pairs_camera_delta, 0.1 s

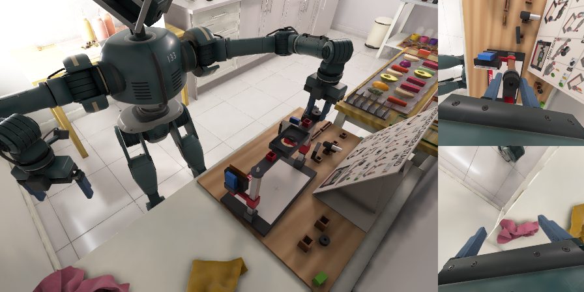R -394 123 617, 0 71 71, 100 -4 4, 110. L 321 -107 798, 1 71 70, 64 54 -55, 39. Base. Camera 1544, 0 -70 -71

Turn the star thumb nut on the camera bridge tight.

R: position x=+0 y=+0 z=+1 | L: position x=+0 y=+1 z=+1 rotation rx=+0.0 ry=-4.7 rz=-4.2 | base forward=+0 left=+0 turn_left=+0.0
